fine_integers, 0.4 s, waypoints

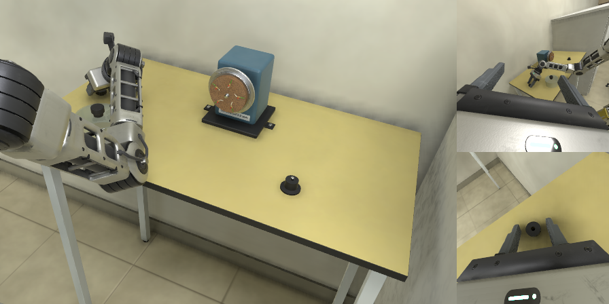R 595 -131 871, 50 53 -69, 72 -69 0, 52. L 347 189 1221, 40 -91 -7, -84 -33 -43, 110. Camera -350 -518 1436, 79 3 -61, 9 -99 7
59484,-13096,87051,-24171,-10306,-10439,5183,34681,18929,122056,13894,-14459,17532,11000

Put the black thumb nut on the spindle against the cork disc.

59484,-13088,87075,-24170,-10303,-10442,28,34676,18933,122055,13910,-14451,17542,11000
